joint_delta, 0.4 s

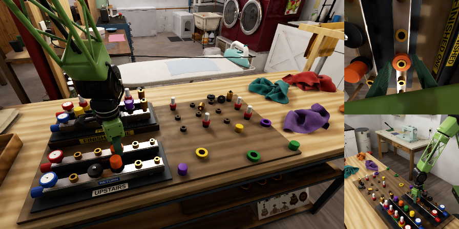R joints -18 23 128 1 29 58, 604 176 924, -1 0 -100, 65 76 0, 51. Torso joints 552. Base. Camera 272 -137 1367, 76 27 -59, 33 -94 0

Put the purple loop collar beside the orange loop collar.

R547491464499545454504 B500500500
